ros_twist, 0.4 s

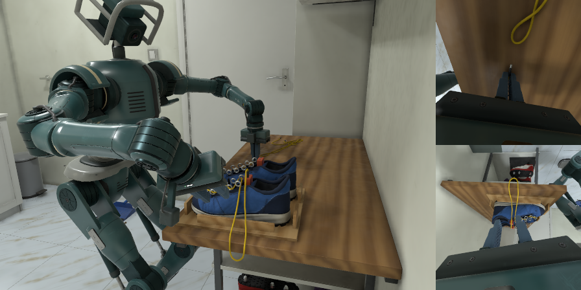R 543 -388 171, 10 74 -67, -94 -14 -30, 30. L 403 322 12, 2 0 -100, 99 -14 2, 4. Base. Camera 795 -931 435, -39 88 -27, 92 40 -3

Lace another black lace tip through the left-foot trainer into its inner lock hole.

right_twist: {linear: {x: 0.000, y: 0.000, z: 0.000}, angular: {x: 0.00, y: 0.00, z: 0.00}}
right_gripper: {position: 0.030}
left_twist: {linear: {x: -0.003, y: -0.008, z: 0.101}, angular: {x: 0.01, y: -0.04, z: -0.06}}
left_gripper: {position: 0.000}
cmd_vel: {linear: {x: 0.000, y: 0.000}, angular: {z: 0.000}}
